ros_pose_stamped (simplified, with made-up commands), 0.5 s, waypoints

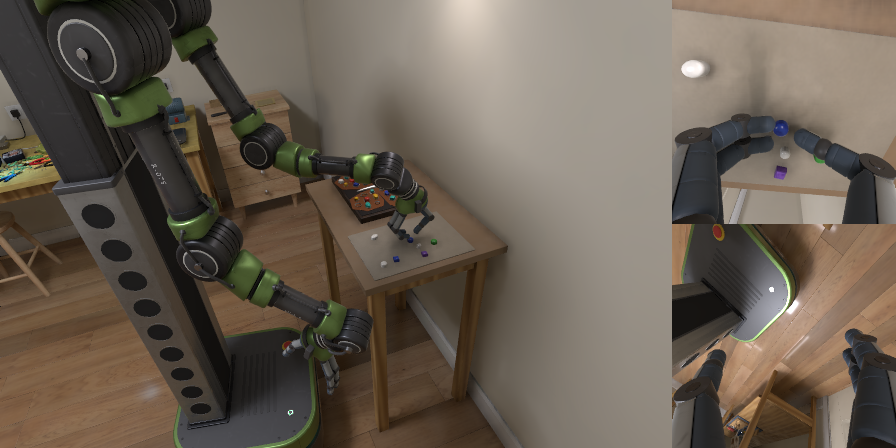R 257 -248 631, -29 8 -95, 73 -63 -28, 126, tips 0 -75 146, 12 74 147, -12 74 147. L 591 15 802, -1 0 -100, 98 21 -1, 18, tips 0 18 130, 12 -17 131, -12 -17 131. Base. Camera 329 -868 1505, 5 81 -58, 99 -12 -9
right_pose: {position: {x: 0.2570, y: -0.2482, z: 0.6312}, orientation: {x: -0.894, y: -0.420, z: 0.116, w: 0.101}}
right_gripper: {position: 0.1261}
right_thumb: {thumb_x: 0.0000, thumb_y: -0.0748, thumb_z: 0.1456}
right_index: {index_x: 0.0115, index_y: 0.0736, index_z: 0.1467}
right_middle: {middle_x: -0.0115, middle_y: 0.0736, middle_z: 0.1467}
left_pose: {position: {x: 0.5907, y: 0.0146, z: 0.8019}, orientation: {x: -0.628, y: -0.778, z: 0.003, w: 0.004}}
left_gripper: {position: 0.0183}
left_thumb: {thumb_x: 0.0000, thumb_y: 0.0185, thumb_z: 0.1298}
left_index: {index_x: 0.0115, index_y: -0.0169, index_z: 0.1309}
left_middle: {middle_x: -0.0115, middle_y: -0.0170, middle_z: 0.1310}
base: {forward: 0.0000, left: 0.0000, turn_left: 0.000}

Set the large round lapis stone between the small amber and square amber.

right_pose: {position: {x: 0.2569, y: -0.2480, z: 0.6312}, orientation: {x: -0.894, y: -0.420, z: 0.116, w: 0.101}}
left_pose: {position: {x: 0.5902, y: 0.0087, z: 0.8009}, orientation: {x: -0.627, y: -0.779, z: -0.002, w: 0.001}}
left_gripper: {position: 0.0182}
left_thumb: {thumb_x: 0.0000, thumb_y: 0.0188, thumb_z: 0.1300}
left_index: {index_x: 0.0115, index_y: -0.0163, index_z: 0.1305}
left_middle: {middle_x: -0.0115, middle_y: -0.0171, middle_z: 0.1309}
base: {forward: 0.0000, left: -0.0001, turn_left: 0.000}
